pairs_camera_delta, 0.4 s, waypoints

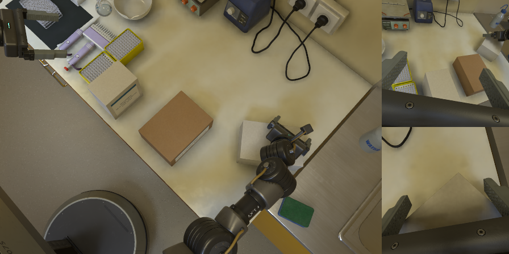R 331 11 1027, 46 -32 83, 77 61 -19, 110. L -338 -233 798, 85 -10 51, 32 88 -36, 110. Camera 1060, 1 -30 -95

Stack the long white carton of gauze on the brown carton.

R: position x=-41 y=+29 z=-7 rotation rx=+0.0 ry=-0.4 rz=+0.2 | L: position x=+0 y=+0 z=+0
